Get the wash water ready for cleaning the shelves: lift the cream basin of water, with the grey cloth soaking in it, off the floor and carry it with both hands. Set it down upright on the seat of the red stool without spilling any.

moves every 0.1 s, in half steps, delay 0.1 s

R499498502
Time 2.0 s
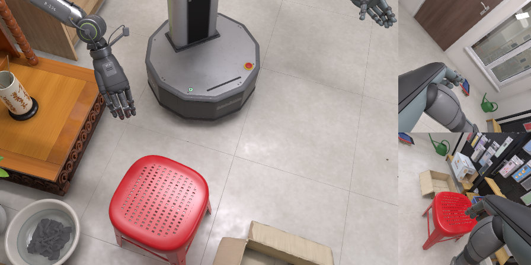C562 R446756417500600500545500411114t518487647i525624648m505625649r485625645l467623622e365662472 L679752509508513401403480490114t518513647i525376648m505376649r485375645l467377622e626737640

R498498499 L499500497501504498500t500497501i500504501m500504500r500504500l500503501
R498498495501498503500 L496502488500510494500t500493501i500507501m500507500r500507500l500505503
R493498485502494505500 L491502473501520485500t500490501i500509500m500510500r500510500l500507504
R490498475503490510500 L483504458503532475500t500489500i500509500m500510500r500510500
R482496462504486512500 L476504442502546465500t500490500i500510500m500511500r500511500l501506503
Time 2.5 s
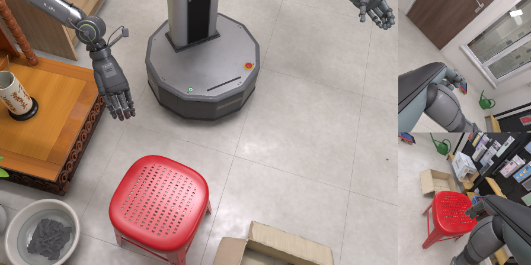C562 R445756416498600501547502412114t518487647i525624648m505625649r485625645l467623622e365662471 L678752506501513401401484497101t518503648i525386649m505384649r485384645l467383626e626738639

R476494449503480514500 L468504431501556456500t500490500i500510500m500511500r500510500l500506502
R470492442505476515500 L464502428498558453500t500490500i500510500m500511500r500510500l500507503
R467488437505472515500 L464500434495554454500t500489500i500510500m500510500r500510500l500509502
R464484434504470512500 L466498441495550456500t500496500i500502500m500501500r500505500l500508501
R459480430503468510500 L466496447492546459500t501482498i500509499m500505499r500505500l500507500
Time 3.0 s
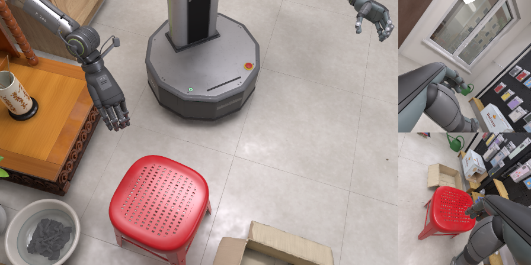C562 R439755405488599504560511421114t518487647i525624648m505625649r485625645l467623622e366662468 L670753492469517406407515533068t518487648i525401649m505401649r485401645l467396630e632742630

R456478429502466507500 L465496449490544458500t500501500i500502500m500503500r500502500l500501500
R454478428499464504500 L465494449489544460500t500501500i500502500r500502500l500502500
R452476427496464501500 L465494449488542457500
R452476427491464497500 L463494448488542457500
R447474428485464495500 L461494448486542457500
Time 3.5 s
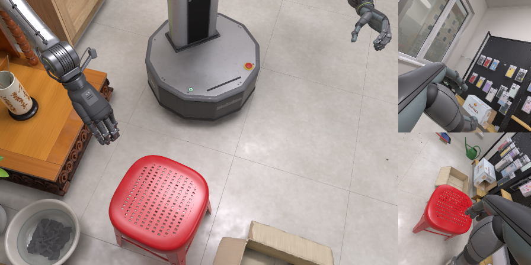C562 R430751389483599501577513438114t518487647i525624648m505625649r485625645l467623622e368662464 L662753481448523418430543557063t518484648i525404649m505404649r485403645l467402630e638747617

R447474428479464493500 L461494448484542456500
R445474429476468491500 L460494445483542458500
R445474429472470490500 L458494445481544457500
R441472428466474488500 L455494437480546455500
R438472429460476488500 L450494431480548450500
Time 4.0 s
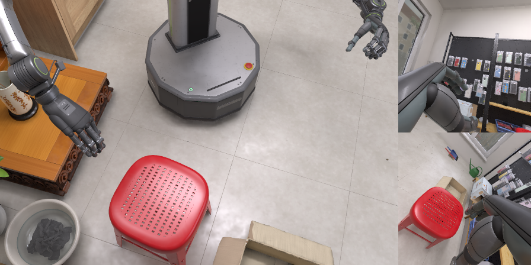C562 R419746373492598483590500457114t518487647i525624648m505625649r485625645l467623622e368664463 L653752470434533433466567566063t518485648i525404649m505404649r485403645l467402630e643752599

R436472430457482489500 L448492426479550448500
R438472435455486488500 L445490423477552447500
R445474442458492491500 L444490420477552447500
R452476451462496493500 L443490418477552447500
R460480462468500495500 L441488417477552447500
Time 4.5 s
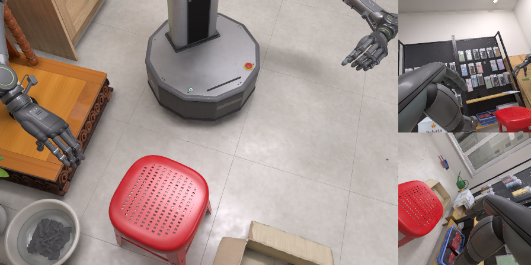C562 R408740357504589455594481470114t518487647i525624648m505625649r485625645l467623622e368669464 L641752455428550451517581557063t518485648i525404649m505404649r485404645l467402630e648754570

R470482472474500495500 L437486416479552448500
R479488482482502498500 L434484417478552449500
R486492491488502498500 L435484421480550450500
R493494495 L442486432481544457500
R496494501 L451488446484536462500
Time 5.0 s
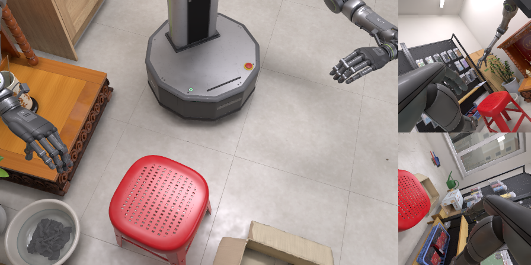C562 R402737351506581442593474473114t518487647i525624648m505625649r485625645l467623622e367672465 L628751438435568467562573529063t518485648i525404649m505404649r485404645l467402630e647748536

L465490462489526473500
L475492476492518482500
L487494489497510490500
hold
L500498500
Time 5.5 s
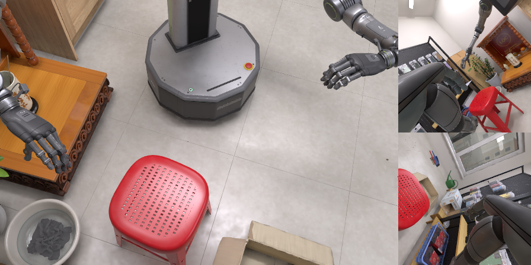C562 R402737351506581442593474473114t518487647i525624648m505625649r485625645l467623622e367672465 L622750432442576473576563513063t518485648i525404649m505404649r485404645l467402630e643743520

hold
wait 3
R502494505
R502494507 L501496504
R502494507
hold
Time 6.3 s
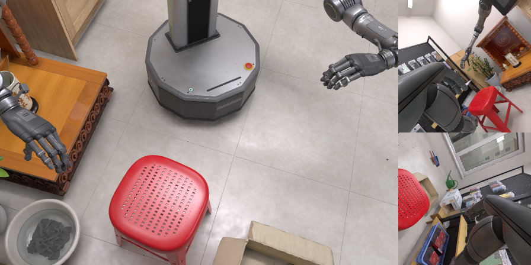C562 R402737351506581442593474473114t518487647i525624648m505625649r485625645l467623622e367672465 L622750431442577473577563513063t518485648i525404649m505404649r485404645l467402630e643743519

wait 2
L502500501
R501500504 L502504501
R501508504e501518498 L501510503e499510496
R501516504e501526498 L499518502e499522497
R501526503e501536498 L499528502e499532497
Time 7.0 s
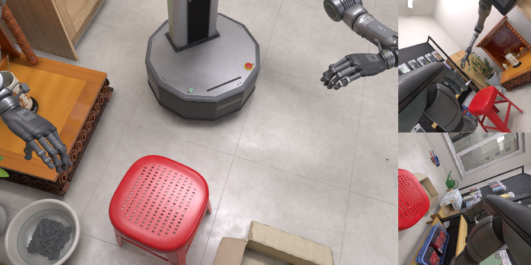C562 R402737351506581442593474473114t518487647i525624648m505625649r485625645l467623622e367672466 L622750432442577473577563513063t518485648i525404649m505404649r485404645l467402630e643743519

R501532503e501542498 L499536502e499538497
R501542503e501552498 L501544503e499544497
R501550504e501562498 L501552503e499550497
R499558504e500570500 L501560503e497554497
R499562504e502574501 L499564502e497556497
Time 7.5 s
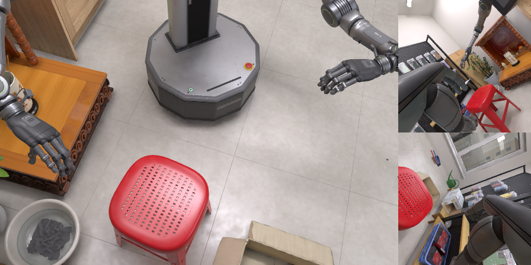C562 R402746351506581442593474473114t518487647i525624648m505625649r485625645l467623622e367680466 L622759432442577473577563513063t518485648i525404649m505404649r485404645l467402630e643752519

R501558503e501568498 L499560502e497556497
R501554503e501564498 L499556502e499556497
R501552503e501564498 L501556503e499554497
R501548504e501560498 L501552503e499552497
R501550504e501560498 L502552501e499550497
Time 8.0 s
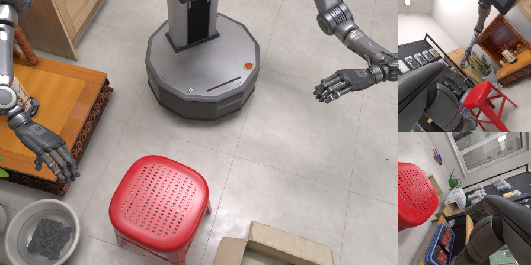C562 R402758351506581442593474473114t518487647i525624648m505625649r485625645l467623622e367693466 L622771432442577473577563513063t518485648i525404649m505404649r485404645l467402630e643764519

R501546504e501556498 L500548500e499550496
R501550503e501560498 L500550500e499552497
R499548502e501558498 L499550502e499554497
R499552502e501562498 L501554503e499554497
R499550502e501558498 L501552503e499554497
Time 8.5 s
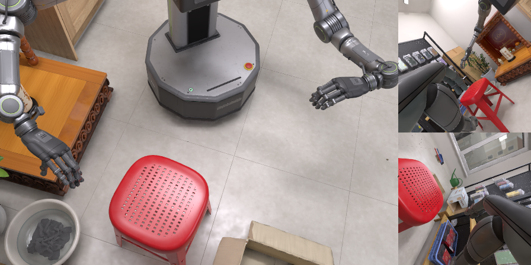C562 R402770351506581442593474473114t518487647i525624648m505625649r485625645l467623622e367705466 L622782432442577473577563513063t518485648i525404649m505404649r485404645l467402630e643774519

R501552504e501562498 L501554503e499554497
R501550504e501560498 L499552502e499554497
R501550504e501558498 L499552502e499552497
R501548503e501558498 L499550502e499552497
R501548503e501558498 L502550501e499552497
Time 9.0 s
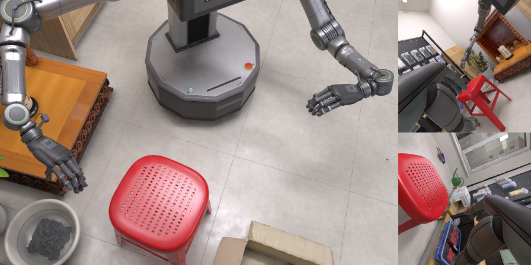C562 R402781351506581442593474473114t518487647i525624648m505625649r485625645l467623622e367716466 L622794432442577473577563513063t518485648i525404649m505404649r485404645l467402630e643786519

R501548503e501558498 L502550501e501552498
R501550503e501560498 L502554501e499554497
R499550502e501560498 L499552502e499554497
R499550502e501558498 L499552502e499554497
R499550504e500560500 L499552502e499554497
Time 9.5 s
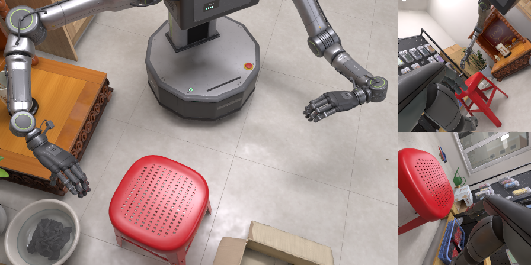C562 R402792351506581442593474473114t518487647i525624648m505625649r485625645l467623622e367727466 L622805432442577473577563513063t518485648i525404649m505404649r485404645l467402630e643797519

R501550504e500558500 L499552502e499552497
R501548503e500556500 L499550502e499552497
R501548503e501558498 L502550501e499552497
R501550503e501560498 L502552501e501554498
R499554502e501562498 L502556501e499554497
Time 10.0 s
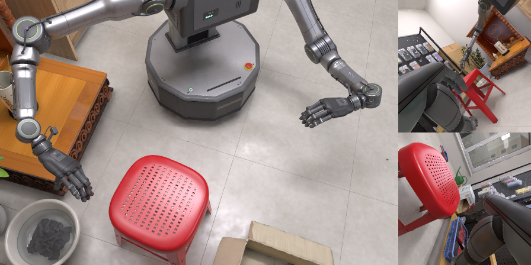C562 R402803351506581442593474473114t518487647i525624648m505625649r485625645l467623622e367738466 L622816432442577473577563513063t518485648i525404649m505404649r485404645l467402630e643808519

R499552502e500562500 L499554502e499556497
R499552502e500562500 L499554502e498556499
R501552503e500560500 L499554502e499554497
R501550503e500560500 L500554500e499554497
R501550503e500560500 L500554500e499554497
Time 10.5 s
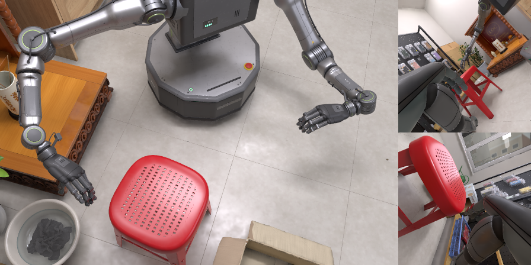C562 R402815351506581442593474473114t518487647i525624648m505625649r485625645l467623622e367750466 L622827432442577473577563513063t518485648i525404649m505404649r485404645l467402630e643820519

R499550502e500558500 L500550500e501554498
R499550502e500558500 L501552503e501554498
R499548502e500556500 L501550503e501554498
R501544503e500550500 L501546503e501552498
R501536503e501542498 L500538500e503550499
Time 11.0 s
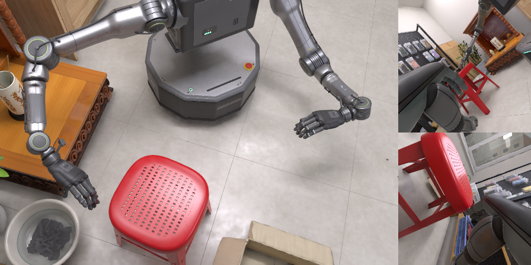C562 R402826351506581442593474473114t518487647i525624648m505625649r485625645l467623622e367761466 L622839432442577473577563513063t518485648i525404649m505404649r485404645l467402630e643831519

R501528503e501534498 L500530500e501538496
R499520504 L500520500e501526498
R499512504 L499512502
hold
hold
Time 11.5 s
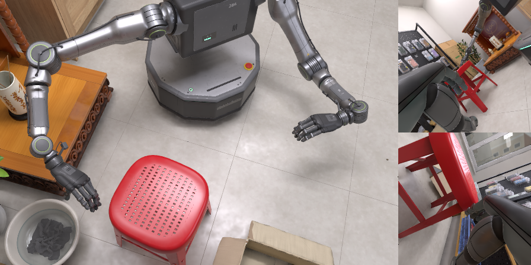C562 R402832351506581442593474473114t518487647i525624648m505625649r485625645l467623622e367767465 L622845432442577473577563513063t518485648i525404649m505404649r485404645l467402630e644838519

hold
R502498501 L502500501
R509496499
R519496494
R529496489
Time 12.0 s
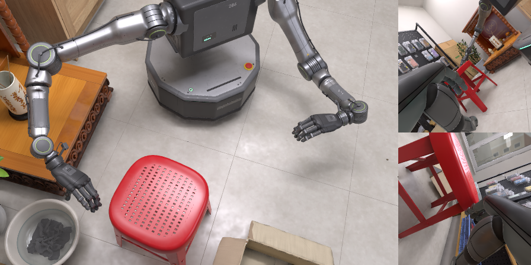C562 R403832351506581442593474473114t518487647i525624648m505625649r485625645l467623622e367768465 L622845432442577473577563513063t518485648i525404649m505404649r485404645l467402630e643838519

R537498486
R540498485
R539498486
R534498487
R533496486
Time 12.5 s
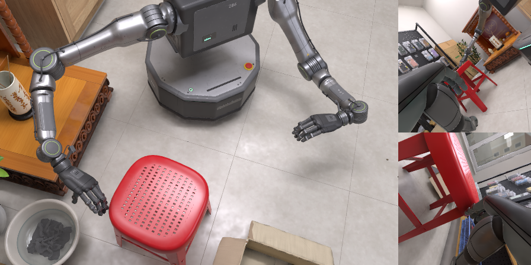C562 R410833348506581442593474473114t518487647i525624648m505625649r485625645l467623622e369772463 L622845432442577473577563513063t518485648i525404649m505404649r485404645l467402630e643838519

R533496486
R534496487
R536496488i501504499
R534498489
R531498490i501505498
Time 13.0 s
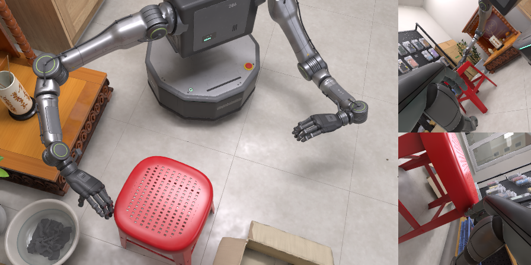C562 R417832345506581442593474473114t518487647i525621649m505624649r485625645l467623622e370778461 L622845432442577473577563513063t518485648i525404649m505404649r485404645l467402630e643838519

R526498492i501506498
R518496496
Ri501508497
hold
R504496501i501506498
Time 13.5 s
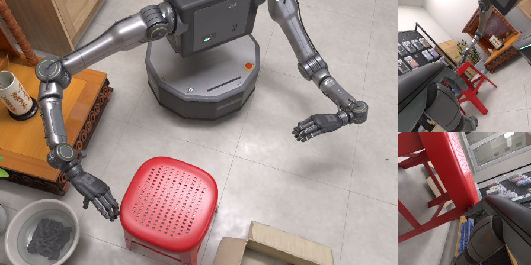C562 R421833343506581442593474473114t518487647i525624648m505624649r485625645l467623622e372781459 L622845432442577473577563514063t518485648i525404649m505404649r485404645l467402630e643838519

hold
hold
R492498505t500503501i500497501m500497500r500497500l500498501
R479498511499498502500t500507501i500491501m500493500r500493500l500495503
R458506521498492510500t500510501i500487501m500490500r500490500l500493504
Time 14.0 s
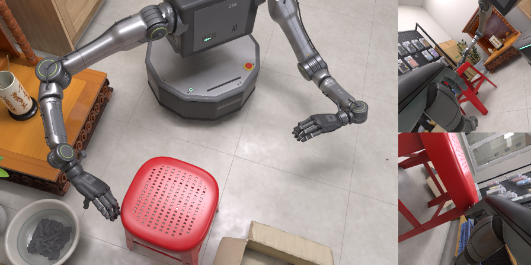C562 R421833344506581442593474473114t518489647i525624648m505623649r485623645l467621623e372781459 L622845432442577473577563513063t518485648i525404649m505404649r485404645l467402630e643838519

R445518529500486519500t500510500i500489500m500489500r500490500l500493503
R441536534499474533500t500510500i500491500m500490500r500490500l501493503
R444552537501466545500t500510500i500491500m500490500r500490500l500494503
R450566539502458554500t500510500i500490500m500490500r500489500l500494502
R449572541505454557500t500504500i500498500m500499500r500494500
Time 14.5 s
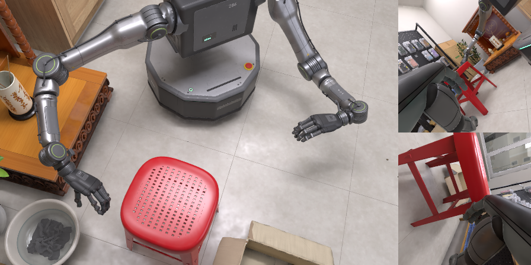C562 R410839350499581441599493489082t518506648i525605649m505606649r485606645l467609629e370778461 L622845432442577473577563513063t518485648i525404649m505404649r485404645l467402630e643838519

R446576542509452558500t501517499i500492500m500496499r500495500l500494500
R444578544511452557500t500501500i500497500m500497500r500499500l500498500
R440582542514450556500t500501500i500497500m500495500r500498500l500498500
R436582541516450555500
R431584539519450554500l500499500
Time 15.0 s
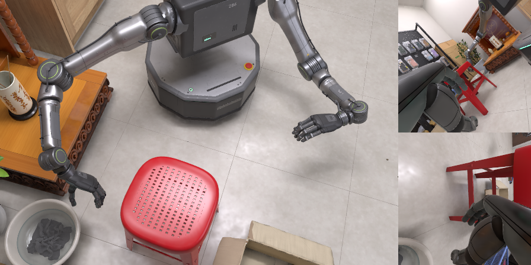C562 R397856358487581443592532524068t518513648i525598649m505599649r485600645l467602630e372785460 L622845432442577473577563513063t518485648i525404649m505404649r485404645l467402630e643838519

R425584537521450554500
R416582533523452553500
R408578531525454549500
R409566529525460543500
R416552525523468536500
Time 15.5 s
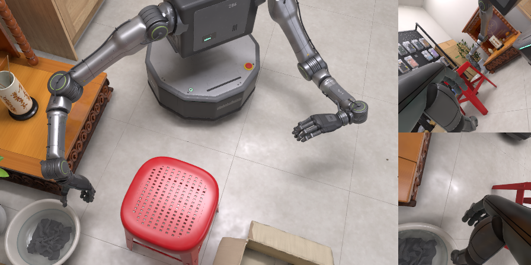C562 R380874365476582448560555559068t518513648i525598649m505599649r485600645l467602630e379798456 L622845432442577473577563513063t518485648i525404649m505404649r485404645l467402630e643838519

R435536521518478528500
R455522513512486519500
R476510508
R488502504504498506500
hold
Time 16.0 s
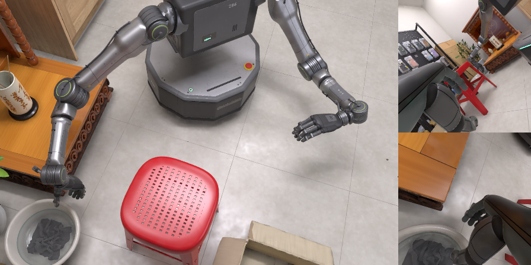C562 R368881369471583453542556571068t518513648i525598649m505599649r485600645l467602630e384804453 L622845432442577473577563513063t518485648i525404649m505404649r485404645l467402630e643838519

R500498500
hold
hold
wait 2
R499498497
hold
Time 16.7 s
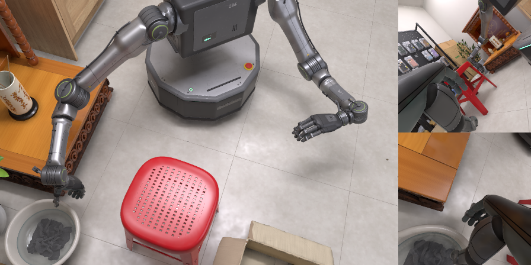C562 R368881369470583453542555572068t518513648i525598649m505599649r485600645l467602630e384805452 L622845432442577473577563513063t518485648i525404649m505404649r485404645l467402630e643838519

hold
hold
R500496500
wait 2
R501502498t500503500i500497500m500497500r500497500l500497500
R499512496t500504500i500495500m500495500r500495500l500496500
R497528490t500504500i500495500m500495500r500495500l500496500
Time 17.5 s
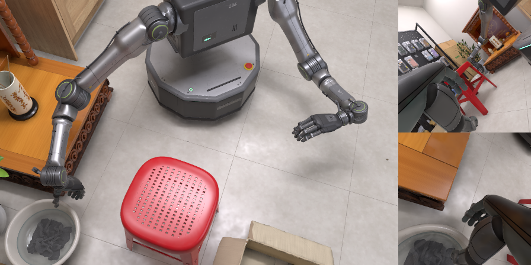C562 R368881368470583453542555572065t518515648i525597649m505597649r485598645l467600630e385805451 L622845432442577473577563513063t518485648i525404649m505404649r485404645l467402630e643838519

R492542487497502501500t499504500i500495500m500495500r500495500l500496500
R489554483t499504500i500496500m500495500r500495500l500496500
R490562481t500504500i500497500l500496500
R490562481t500503500i500498500m500499500
R491558484t501512498i500493499m500497499
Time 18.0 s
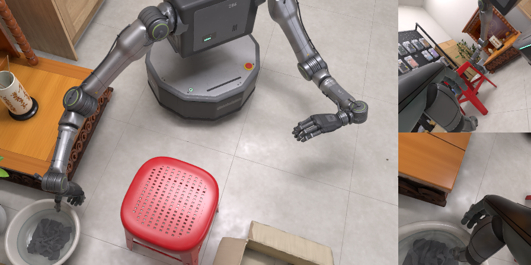C562 R366892365470583453543556571051t518521648i525590649m505590649r485591645l467593630e392810447 L622845432442577473577563513063t518485648i525404649m505404649r485404645l467402630e643838519

R492544487t500501500i500499500m500499500
R495530492i500502500m500500501
R498516495
Rm500501500
hold
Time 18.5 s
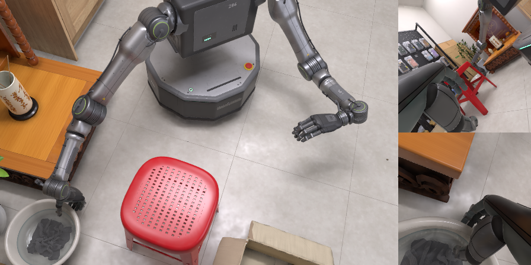C562 R365900362469583453542556571049t518523648i525590649m505589650r485590645l467593630e401813439 L622845432442577473577563513063t518485648i525404649m505404649r485404645l467402630e643838519

Rt500502500i500498500m500497500r500498500l500499500
Rt500506500i500495500m500495500r500495500l500496500
Rm500495500r500495500l500496500
Rt500505500i500495500m500495500r500495500l500496500
Rt500504500i500495500m500495500r500495500l500496500
